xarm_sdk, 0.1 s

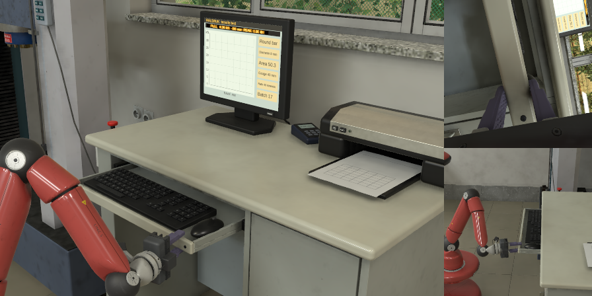R 539 -129 688, 97 26 0, 0 0 100, 33. Camera -268 -1056 1355, 68 66 -32, 70 -71 2
arm.set_servo_cartesian([538.6, -129.0, 687.5, 90.1, 0.1, 105.0])
arm.set_gripper_position(254)

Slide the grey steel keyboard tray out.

arm.set_servo_cartesian([532.5, -129.5, 689.2, 90.1, 0.0, 105.0])
arm.set_gripper_position(455)
